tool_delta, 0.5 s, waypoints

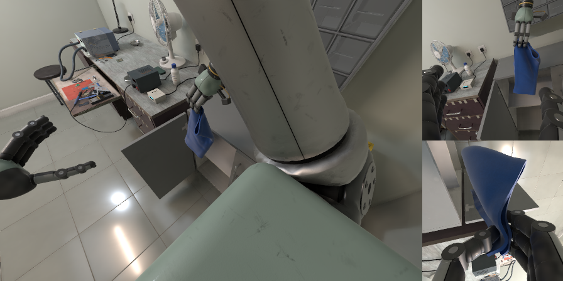R -46 355 463, -41 90 14, -68 -20 -71, 0, tips 0 2 141, 23 15 147, 0 19 149, -23 15 147. L -365 306 230, 55 8 83, 73 43 -53, 126, tips 0 76 145, 23 -74 147, 0 -74 147, -23 -74 147. Camera 1393, 0 78 63, 100 0 0

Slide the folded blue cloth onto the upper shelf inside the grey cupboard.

R500500500500500500501t500516489i500500500m500477491 L500500500500500500500
